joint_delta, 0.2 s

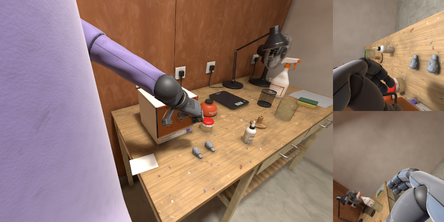R joints -4 16 -27 117 -13 -19 119, 446 -76 312, 48 88 0, 87 -48 -12, 83, tips 17 -11 104, 26 92 107, 7 92 107. L joints 52 65 -87 99 10 -43 37, 477 427 159, 21 52 -83, -89 46 6, 30, tips 16 -17 105, 26 -63 106, 7 -63 106. Torso joints 482. Camera 184 79 475, 42 74 -53, 87 -50 0

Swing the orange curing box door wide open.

L537457529465549443493500t500500500i500500500m500500500
